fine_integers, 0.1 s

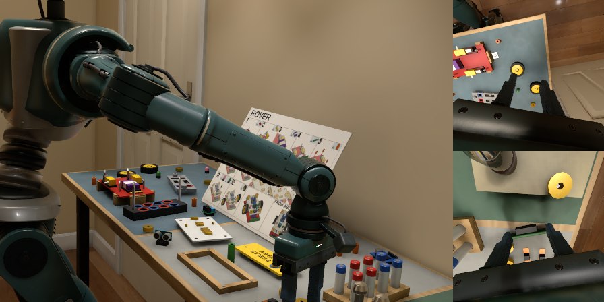R 279 -631 43, 0 0 -100, -95 -30 0, 60. L 281 418 223, 0 0 -100, 39 92 0, 41. Base. Camera -273 -1329 471, 48 85 -20, 87 -48 5
27861,-63139,4256,25285,-18566,13,5988,28050,41784,22333,6272,30748,-64,4085,0,0,0

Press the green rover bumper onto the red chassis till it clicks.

28156,-63085,3356,25122,-18786,12,5988,28048,41783,22336,6274,30747,-64,4085,-28,28,1
